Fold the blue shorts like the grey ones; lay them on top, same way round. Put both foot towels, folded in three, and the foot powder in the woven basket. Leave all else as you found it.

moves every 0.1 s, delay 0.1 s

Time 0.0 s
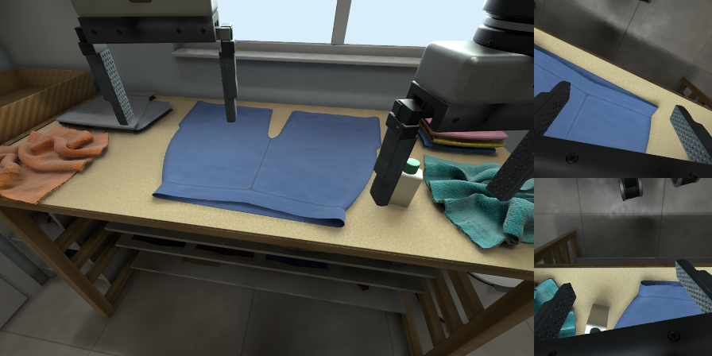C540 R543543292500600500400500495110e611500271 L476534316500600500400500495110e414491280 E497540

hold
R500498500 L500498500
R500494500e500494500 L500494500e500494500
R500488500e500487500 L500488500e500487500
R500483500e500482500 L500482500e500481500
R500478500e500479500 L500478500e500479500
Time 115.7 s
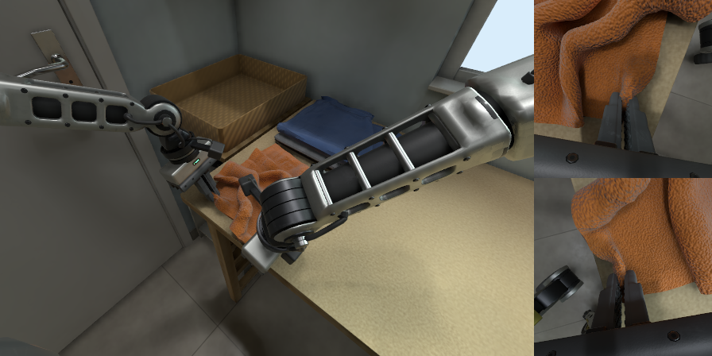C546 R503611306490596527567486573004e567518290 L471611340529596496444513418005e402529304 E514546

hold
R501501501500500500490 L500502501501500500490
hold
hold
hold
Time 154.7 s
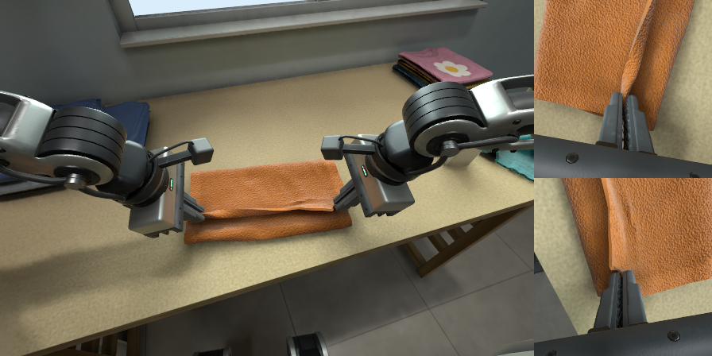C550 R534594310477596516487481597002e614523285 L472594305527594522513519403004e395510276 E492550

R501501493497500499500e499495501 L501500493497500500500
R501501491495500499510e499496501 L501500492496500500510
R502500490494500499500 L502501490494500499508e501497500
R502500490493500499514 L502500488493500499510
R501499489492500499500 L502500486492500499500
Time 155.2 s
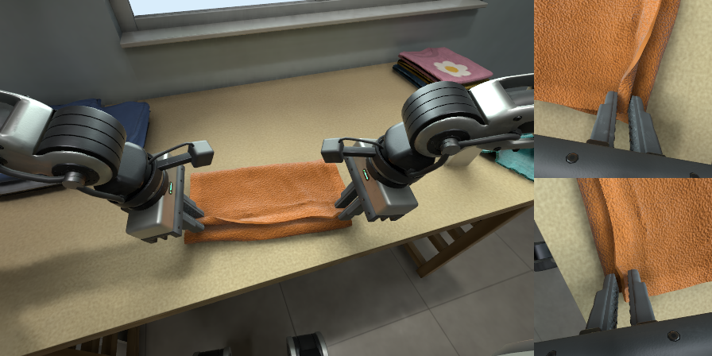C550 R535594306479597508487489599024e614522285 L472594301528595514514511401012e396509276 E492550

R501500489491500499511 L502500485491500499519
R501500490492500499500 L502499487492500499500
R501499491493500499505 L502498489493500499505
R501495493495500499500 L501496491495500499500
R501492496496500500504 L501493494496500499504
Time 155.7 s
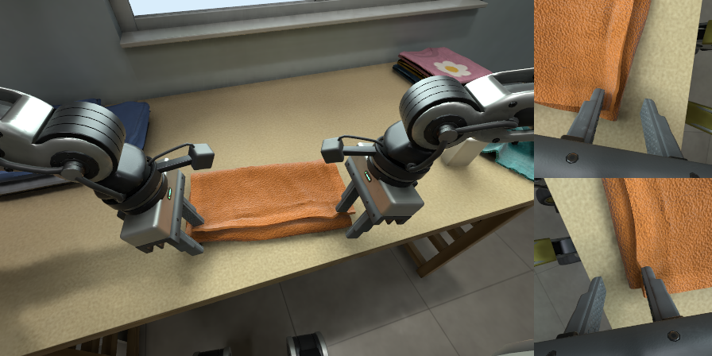C550 R535594301480598494487504599040e613522286 L473594294529596501514496401041e395510276 E492550

R501491498 L501491496
R501492499498500500500 L500491497498500500500
R500494499
L500498499
hold
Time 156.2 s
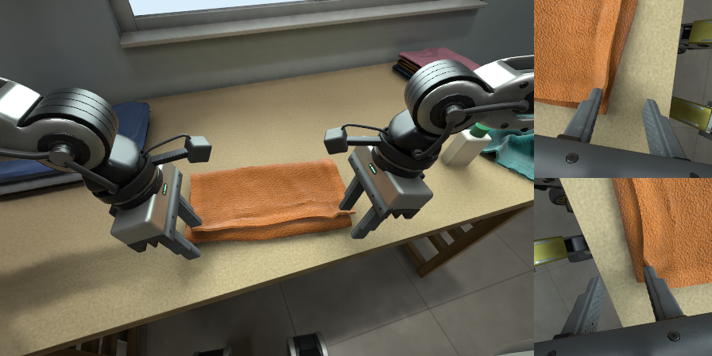C550 R536590300480598490487507599044e614521285 L474590292530595497514493401045e394509274 E492550

hold
R500500500
R500495500e499492501 L500495500e501493500
R500487500e499484501 L500487500e501485500
R500479500e499479501 L500479500e500479500
R500475500e500477500 L500476500e500477499
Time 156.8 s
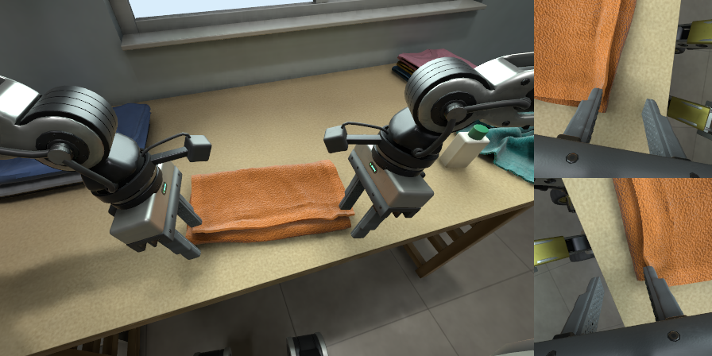C550 R536590300480598490487507599044e614519285 L474589292530595497514493401045e394507274 E492550

R500475500e500478500 L500475501e499477498
R500478500e500480500 L500478500e499479499
R500484500e499481502 L500484500e500481501
Re499488502 L500493500e501489502
hold
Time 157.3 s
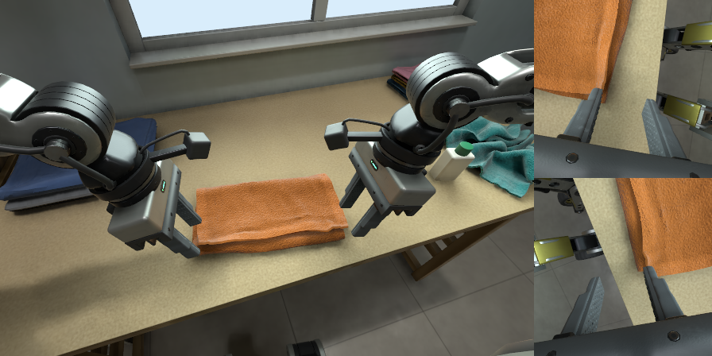C550 R536589300480598490487507599044e614520285 L474590292530595497514493401045e394508275 E492550

hold
R500499500
hold
R499500500501500500506 L501500500501500500505
R496505502502500500500 L504505503502500501500
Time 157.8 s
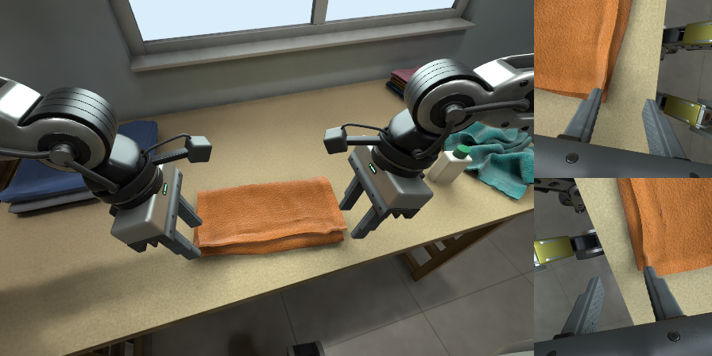C550 R536590300480598490487507599044e614520285 L474590292530595497514493401045e394508275 E492550

R492510504504499500505 L507510506503500502509
R489515506506499501500 L510515509505500504500
R487518507507500501505 L512518510507500505505
R487520507507500501500 L512519510507500505500
R488520507507500501506 L511520510507500504505
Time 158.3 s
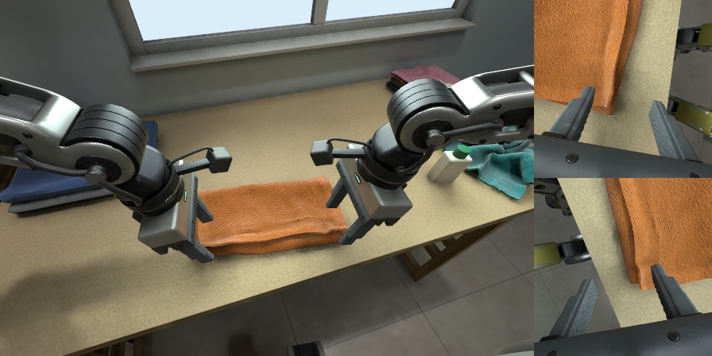C550 R530597302480598499486498599060e609522291 L478597296524597506514502401061e404509284 E492550

R490520505506500501500 L509520508506500503500
R493519503505500501500 L506519505504500502500e516509512
R496519502503500501500 L503519503503500501500e510510509
R499519501502500501500 L501519501e505512506
R500517500 L500517500502500500500
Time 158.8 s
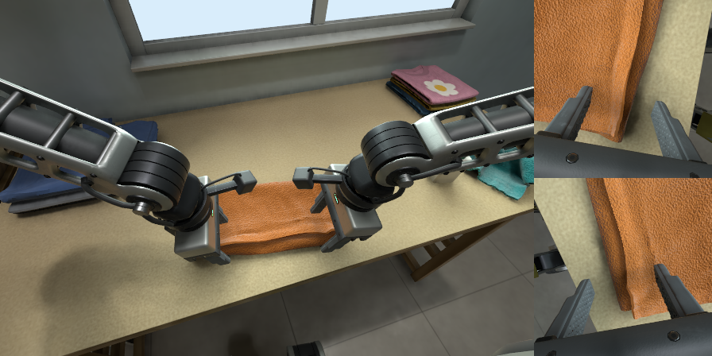C550 R526608305478597508486489598066e605528296 L482608299520597513513511402066e412514290 E492550

R500515500501500500500 L499515500
R500511500 L500512500
R500509500 L500509501e497513501
R500506500 L500506500e496513500
R500504500 L500504500e494511499
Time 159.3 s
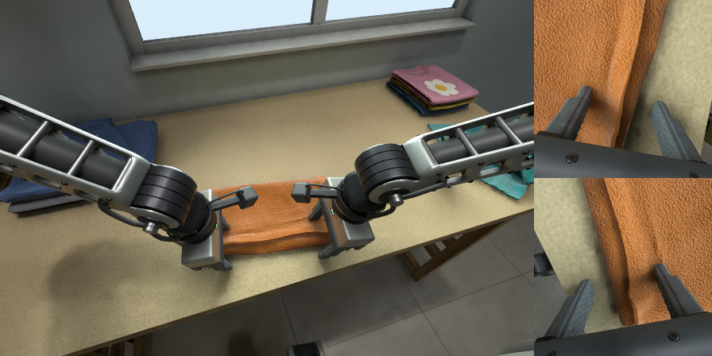C550 R526614304478597509486488598066e604531296 L482614299519597515513512402066e411521291 E492550

hold
R501502500
hold
hold
R500502501500500500492 L500502501500500500493
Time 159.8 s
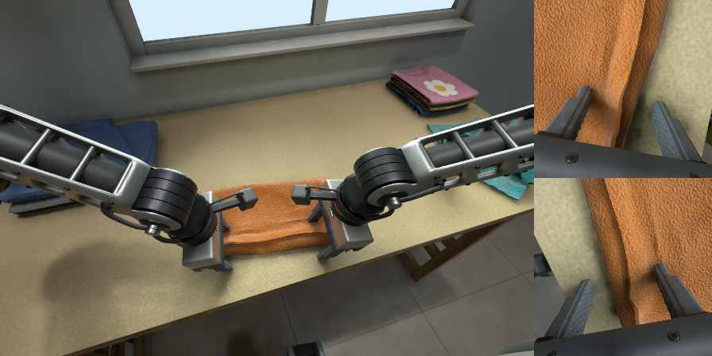C550 R527615305478597509486488598064e604531297 L482615300520597515513512402066e411522291 E492550

R500502503501500500485 L499502503501500500486
R500501504501500500500 L499502505
R500501504501500500493 L499501504501500501493
R500501505502500500500 L499501506502500501500
R500501505502500500490 L499501505502500500490
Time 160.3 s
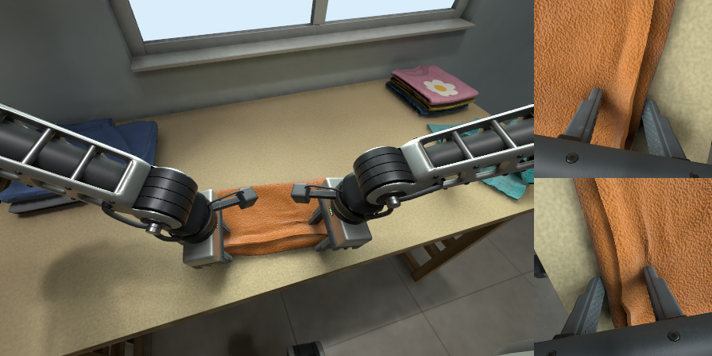C550 R526615306477597512486485598044e604531297 L482615301519597517513515402044e411522291 E492550

R500501505502500500490 L499501505502500500490
R500501504502500500496 L499501504502500501496
R500501505503500500500 L499501505503500501500
R500501505504500500493 L499501504504500501493
R500501505505500501500 L499501504504500501500
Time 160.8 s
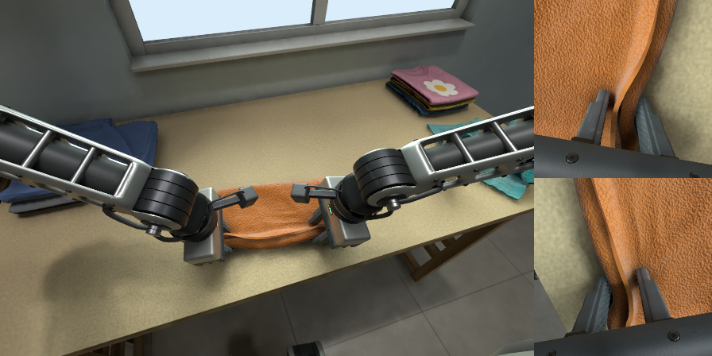C550 R526615309477596518486479597023e604532296 L481614304518595524513521403024e411523291 E492550

R500501504505500501495e499500500 L499501504504500500495
R500500505505500500500e499499501 L499501505505500500500
R499500505505500500492 L499501504505499501493
R500501505505501501500 L499501504506499502500
R500501505505500501492 L499501504506500501492
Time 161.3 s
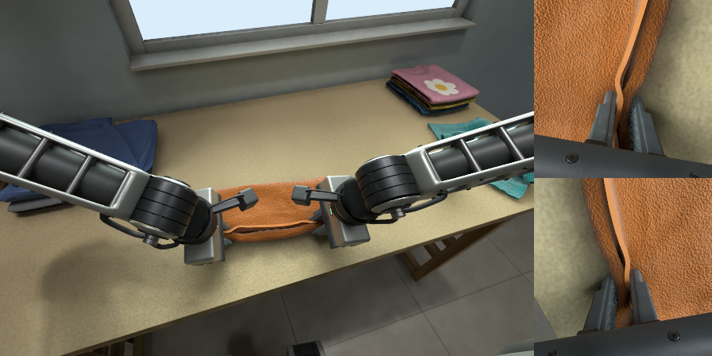C550 R526614310475593526487470595015e605532296 L481614305517593532513530405016e411524291 E492550

R500501504505500500492 L499501504504500501492
R500501504504500500496 L499501503503500501496
hold
R501501502501500500495
hold
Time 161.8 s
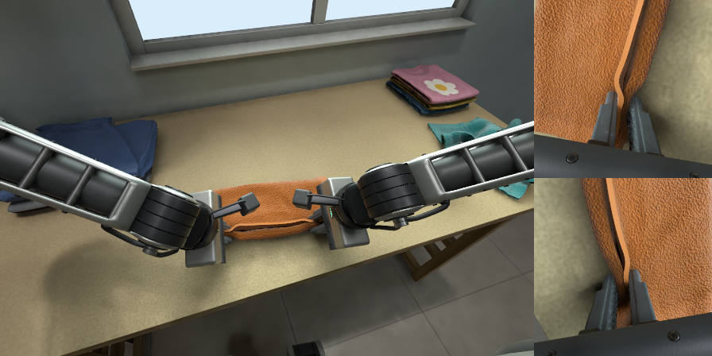C550 R525613311475592531487465593013e605533296 L481614306516592536512534407013e411525291 E492550

L499501502500500500490
hold
L499501501500500500495
L499501501500499500495
L499501501500499500495
hold
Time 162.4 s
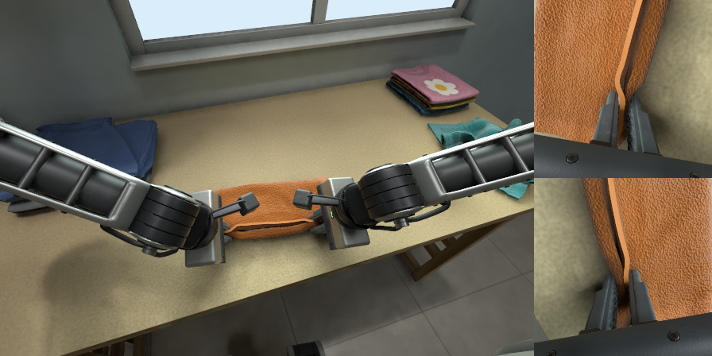C550 R525613311474592531487465593013e605533295 L481613306517592536513534407011e411525291 E492550

hold
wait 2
R500495503 L498495503
R500488505 L498489505e501486499
R500483506500500499490 L498483506e501480498
R500479506 L499479506e498481496
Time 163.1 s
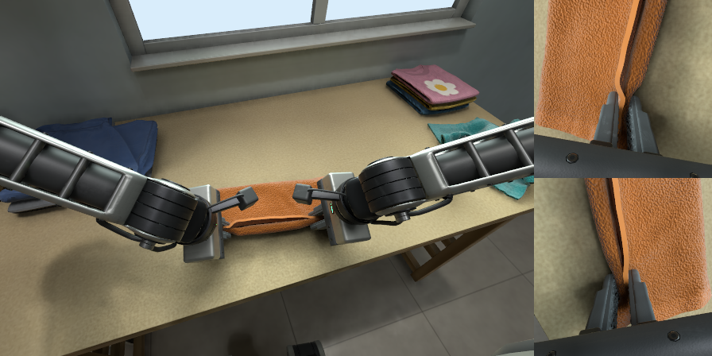C550 R525610313475592531487465593011e605531295 L481610308517592536513535407010e411521290 E492550

R499477507500500500495 L499476507
R499475508500500500495 L498475508
R499474511500500500495 L498474511
R498473514 L497474514
R497472518501500500500 L497472518501500501500
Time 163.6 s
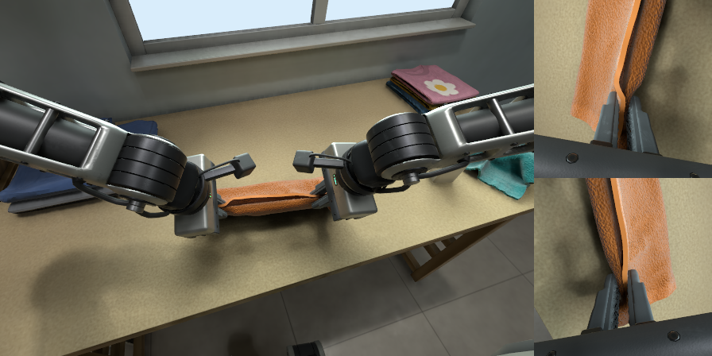C550 R525596318475592531487466593011e607523294 L480596313517592536513534407010e408511286 E492550

R497470521e497482499 L497470521e499478492
R497469523501500500500e496481500 L497469522501500500500e498479491
R497469523502500500500 L496469523502500500500
R497471522 L496471522
R497472521502500500500 L497472521502500500500
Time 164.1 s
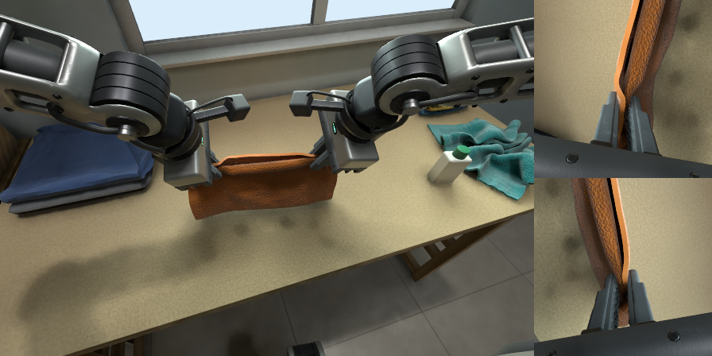C550 R523580330475591533487464592011e605515293 L478580324516591538512537408010e407502282 E492550

R497474519502500500500 L497474520502500500500
R497475518503500500500 L497475518502500501500
R497475518503500500500 L497476517503500501500
R498476517503500501500 L498476517503500500500
R498478516503499501500 L497478516503499500500
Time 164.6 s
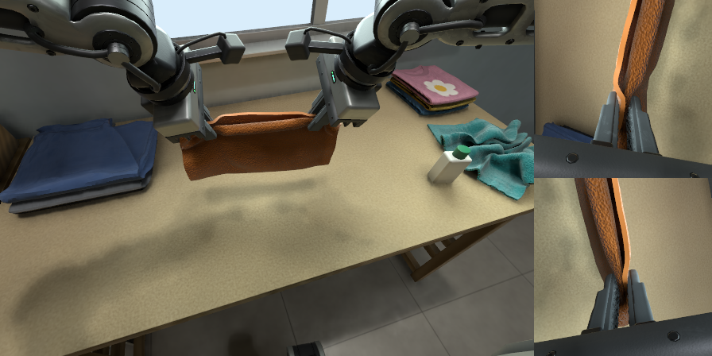C550 R521566340474589537488459590011e603511294 L477566335516589542512541410010e406498280 E492550

R498480514503499500500e496491500 L497479515503499501500
R498483512503500500500e495491500 L498483512503500501500
R499487509 L499487509e502495498
R500492505 L499493505e502495498
R500497502501500500500
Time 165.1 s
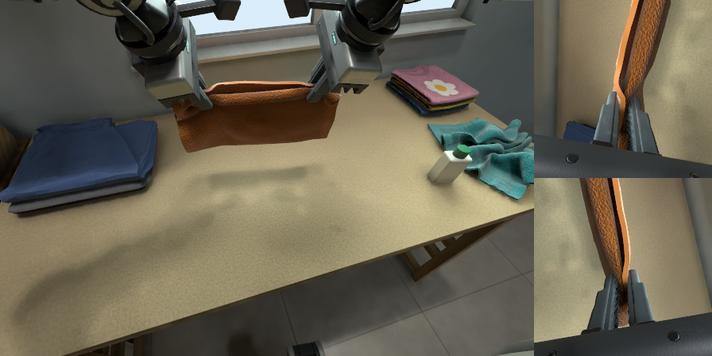C550 R521558345474588539488457589011e601507294 L476558340515588545512544411010e407495279 E492550

L500500500
hold
hold
hold
hold
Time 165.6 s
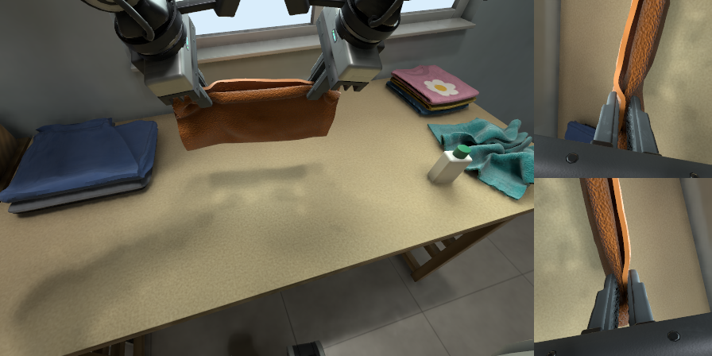C550 R521558345474588540488456589010e601507294 L476558340515588545512544411010e407495279 E492550

hold
hold
hold
hold
hold
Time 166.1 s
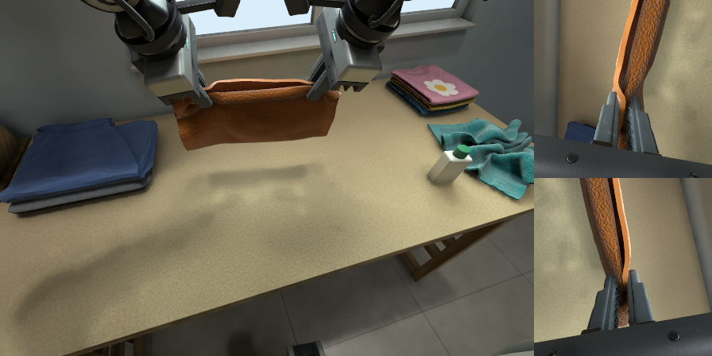C550 R521558345474588540488456589010e601507294 L476558340515588545512544411010e407495279 E492550

hold
hold
hold
hold
hold
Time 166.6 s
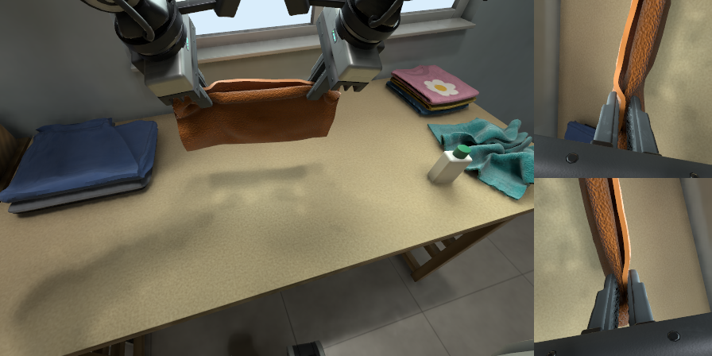C550 R521558345474588540488456589010e601507294 L476558340515588545512544411010e407495279 E492550

R500495502501499501500 L499496501501499502500
R500491503501498503500 L499491503501498504500
R500487504501498504500 L500488504501497506500
R500486505502498504500 L500487504501496507500
R500487505502498504500 L499488504501496507500
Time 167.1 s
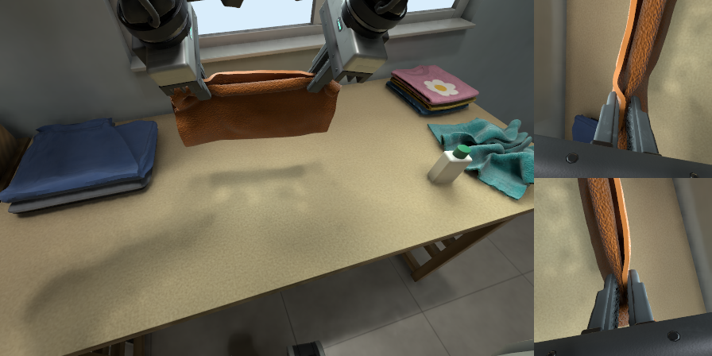C550 R521554347468586540487454588010e603508293 L476554341506588547512546412010e412492279 E492550

R500490504501498503500 L499490503501497505500
R500494502501499502500 L499494502
L499498501500500501500
L500500500500500501500
hold
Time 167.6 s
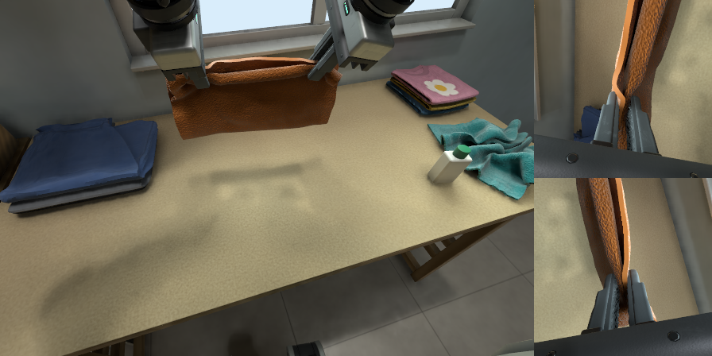C550 R520551348465584541488453587010e604508292 L476551342501588548512547413010e415490279 E492550

hold
L499500500
E503499
E518497
E543493
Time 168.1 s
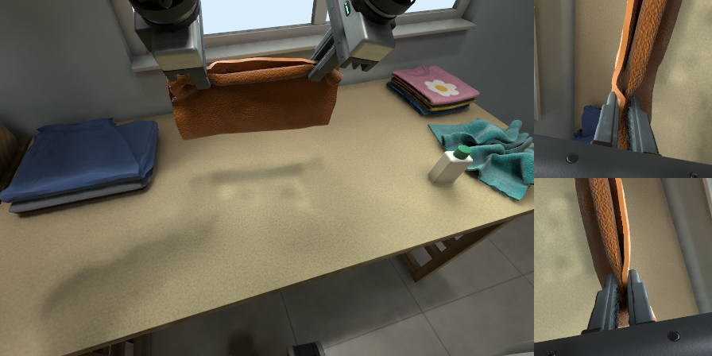C550 R525551347467584542491453588010e606508288 L480551343503588548509547412010e417490282 E494550

E575487
E606482
E632477
E650474
E660473
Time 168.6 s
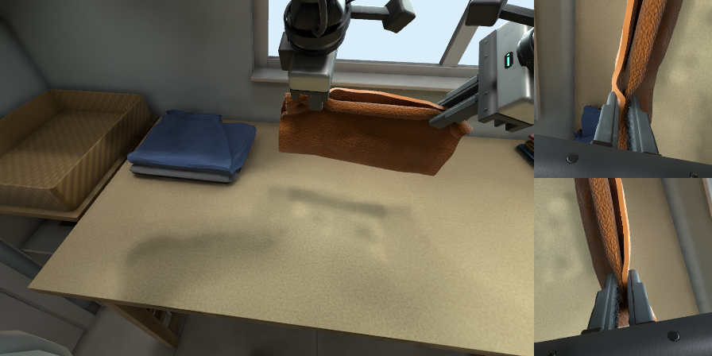C545 R581553317493584553537453580010e621510225 L541553337527588540463547420010e455492317 E525544

E662473
E654474
E638476
E613480
E583486
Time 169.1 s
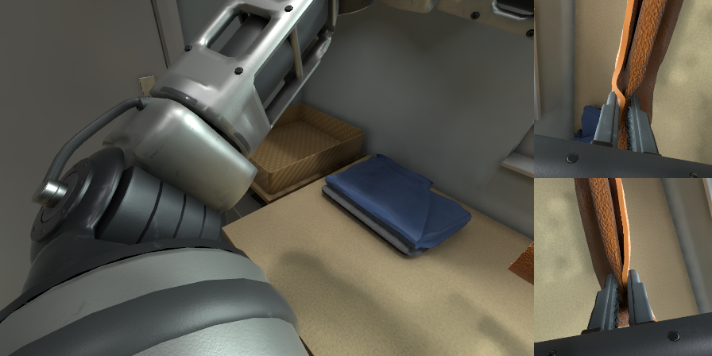C537 R620556232533584543583453530010e583513140 L606556275547588509417547471010e532495322 E570537

E549492
hold
hold
hold
hold
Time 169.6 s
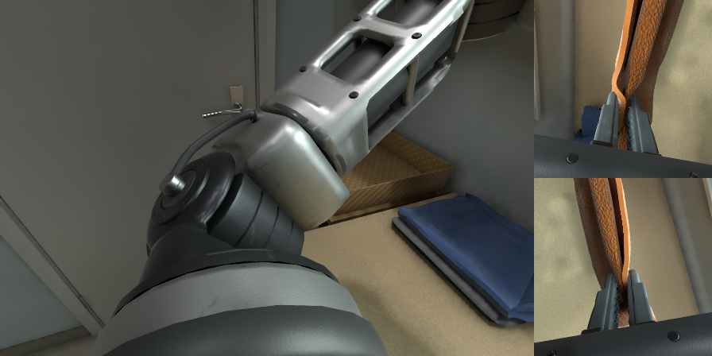C535 R619557212540584536587453515010e567514127 L612557256548588501413547485010e547495315 E580535

hold
hold
hold
B499500505
B496500515
B493500526
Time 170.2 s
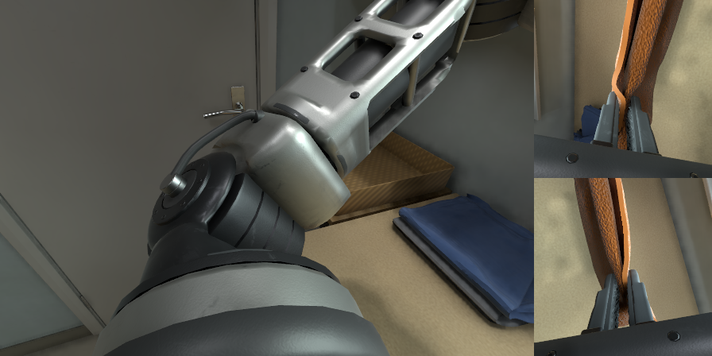C535 R619557212540584536587453515010e566514127 L612557256548588501413547485010e547495315 E580535

R499499501 B491500536
R500499501 L499500501 B489499545
B486499554
L500500501 B484499562
R499499501 L499499501500499500500 B483499568
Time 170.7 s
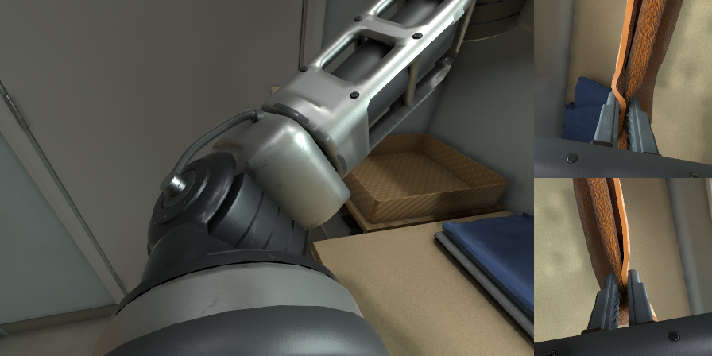C535 R619557212540584536587453515011e568513129 L612557256548588501413547485010e544495317 E580535

B482499573
R500500500500499500500 L500500501 B481499577
B480499580
B479498581
B479498581
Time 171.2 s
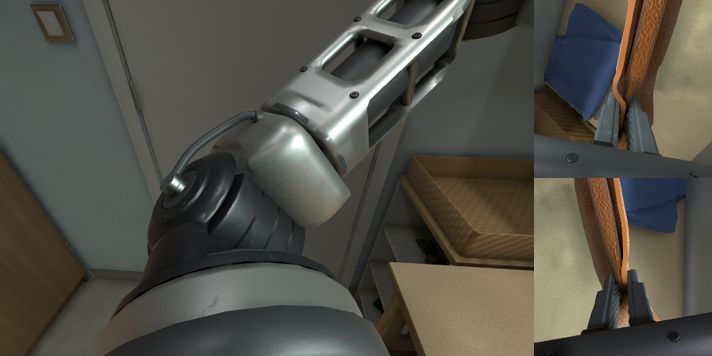C535 R619556212540584537587453515011e569514129 L612557257548588501413547485009e543495317 E580535

B480498579
B482499576
R500500500 L500500500 B483499571
B484499565
B485499558
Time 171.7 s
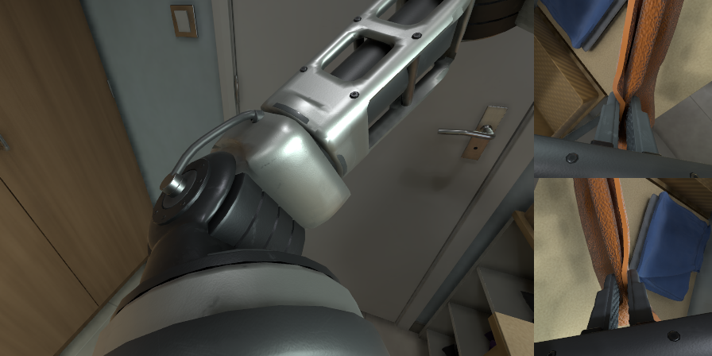C535 R619557212540584537587453515011e568513129 L612557257548588501413547485009e544495317 E580535

B487499550
R500500499 L500500499 B490500541
B492500531
R500500499 L501500499 B495500520
B498500510
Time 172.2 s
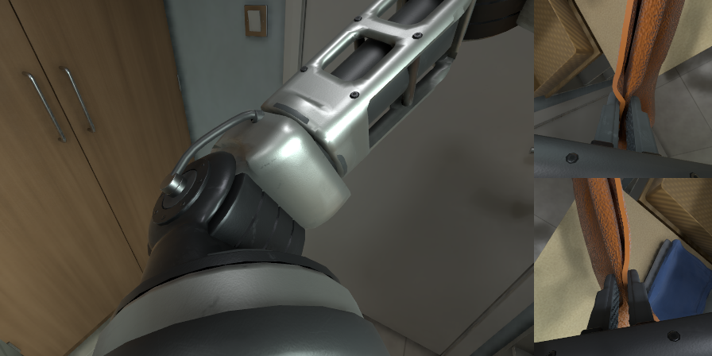C535 R619556212540584537587452515011e567514127 L612557256548588501413547485009e547495315 E580535

R500500498
hold
hold
hold
L500500500
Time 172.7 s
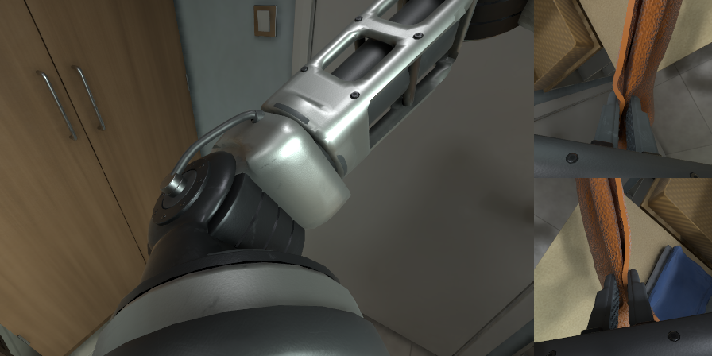C535 R619556212540584537587452515011e566514127 L612557256548588501413547485009e547495315 E580535

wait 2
E496500
E479502
E450505
E416509
E386513
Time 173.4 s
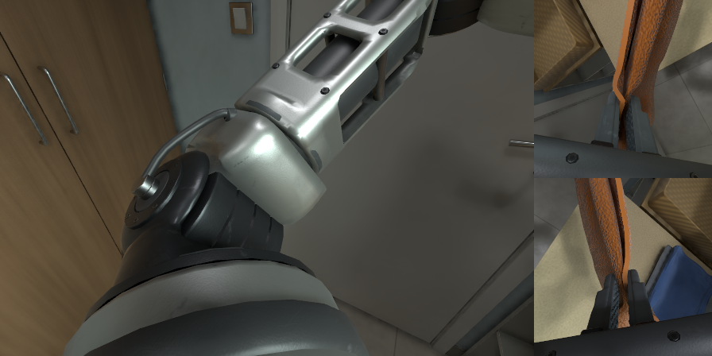C536 R620556232533584543583452530011e582513139 L606557275547588509417547470009e532495322 E570536

E365516
E356517
E361516
E379513
E408510
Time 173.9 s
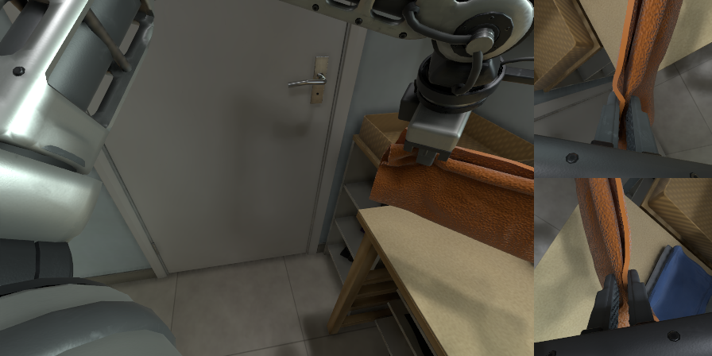C541 R588554310497584554543452577011e620511215 L549555333529588538457547423009e462493320 E529541

E444506
hold
hold
hold
hold
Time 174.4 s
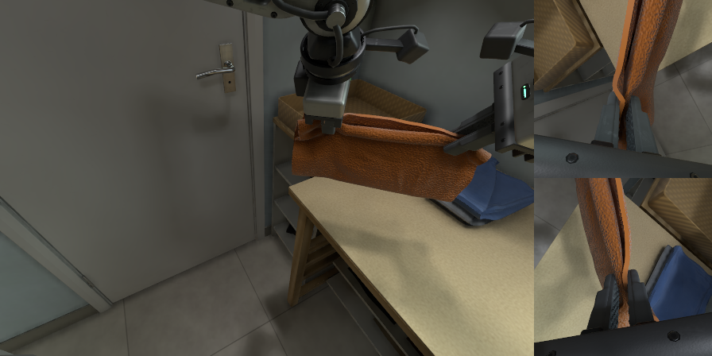C542 R570554326486584552527452584011e621511239 L528554340521588543473547416009e445492311 E518542

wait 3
B500500505
B500500514
B500500524
R499500500 B500500533
L499500500 B500500543
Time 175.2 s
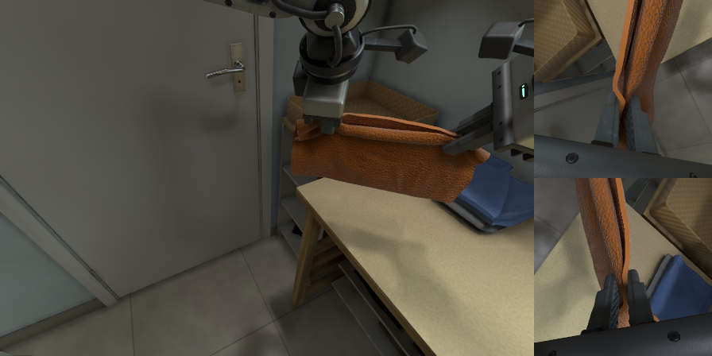C542 R570554326486584552527452584011e621511239 L528554340521588543473547416009e445492311 E518542

R499500501 B500500551
B500500559
L499500500 B500500565
L499500500 B500500571
B500500576
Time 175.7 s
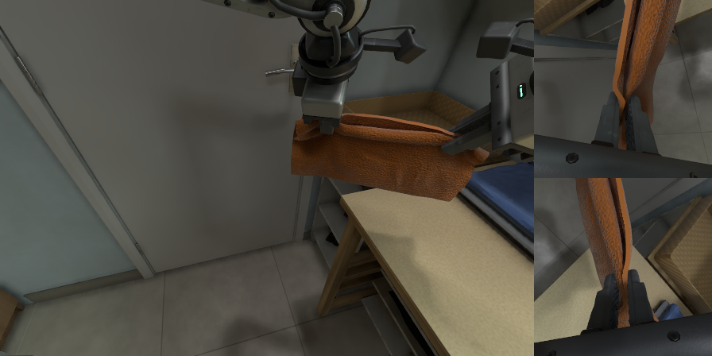C542 R570554326486584552527453584011e620511240 L527554340521588543473547416009e445492311 E518542

R499499500 B500500579
L499500500 B500500581
B500500581
B500500581
B500500580
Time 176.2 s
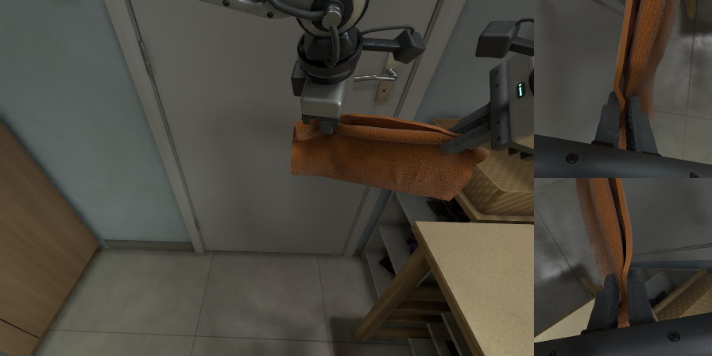C542 R569554326486584552527453584011e621511236 L527554340522588543473547416009e447493312 E518542

B500500577
B500500572
B500500567
B500500561
R501500499 B500500554
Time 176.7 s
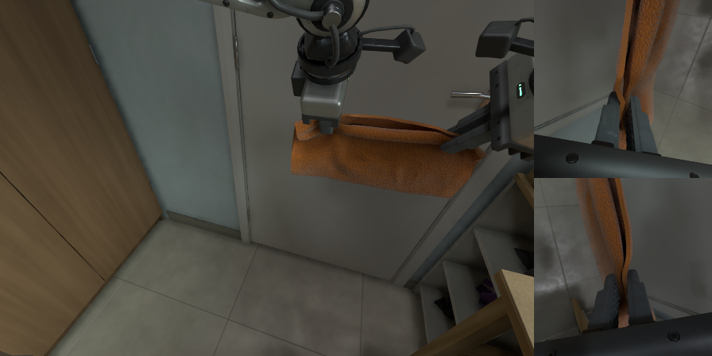C542 R569554326486584552527453584010e621511237 L527554340522588543473547416009e447493312 E518542

B500500545
L501499500 B500500537
B500500527
L501500500 B500500517
R502500499 B501500507
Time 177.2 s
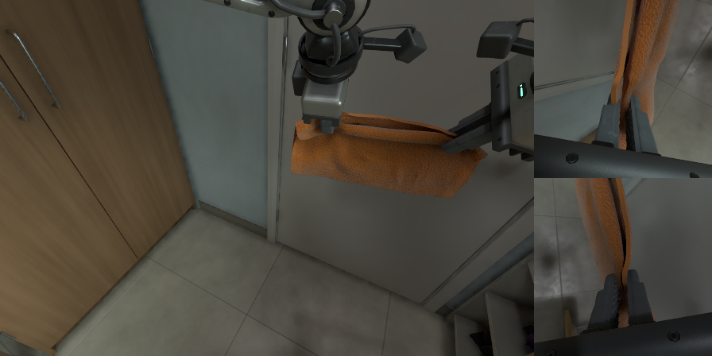C542 R570554326486584552527452584010e621511239 L528554340522588543473547416009e445492311 E518542

B507500502
L501500500 B520500500
B535500500
B547500500
B555500500
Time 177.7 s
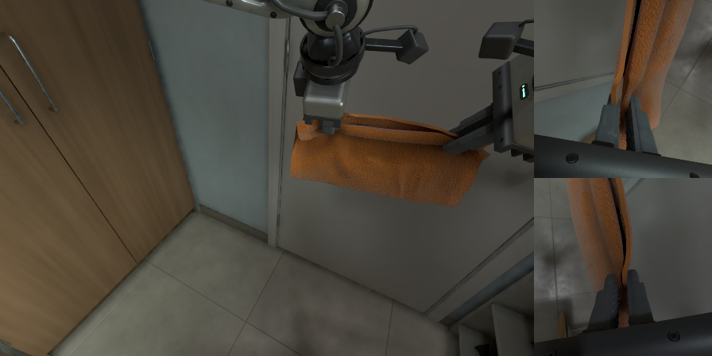C542 R570554326486584552527452584010e620511236 L528554340521588543473547416009e444492308 E518542

B559500500
B558500500
B551500500
B540500500
B526500500
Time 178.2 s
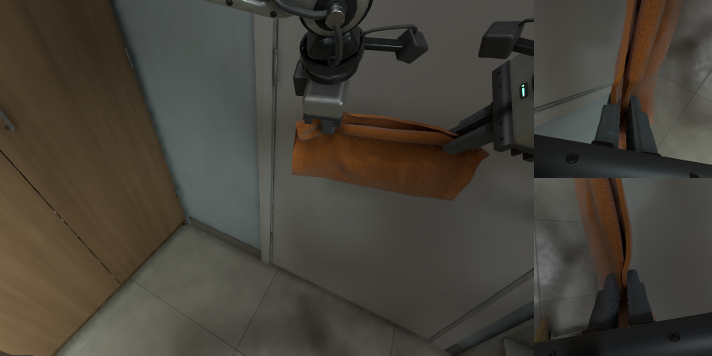C542 R570554326486584552527453584010e620511239 L528555340521588542473547416009e445492310 E518542

B512500499
B503500497
B501500491
B503500484
B506500476
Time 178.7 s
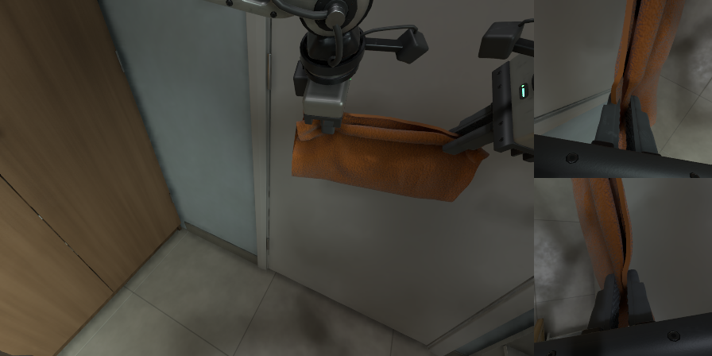C542 R570554326486584552527452584010e621511239 L528554340521588543473547416009e446493311 E518542

B509500469
R501500499 B511499462
L501500500 B513499456
B515499449
B516500443
